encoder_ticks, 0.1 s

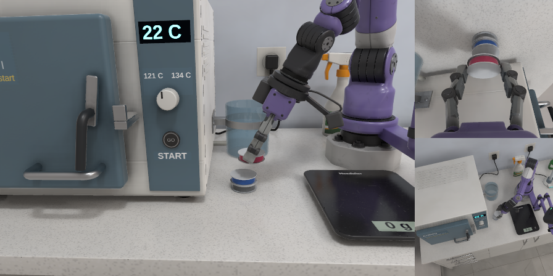R joints -52 7 133 26 25 -130, 248 145 74, 43 -10 -90, 22 98 0, 47. Camera 287 680 259, 7 -95 -29, -100 -7 -3
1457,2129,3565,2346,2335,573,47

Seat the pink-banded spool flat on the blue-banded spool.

1459,2130,3565,2341,2329,568,42
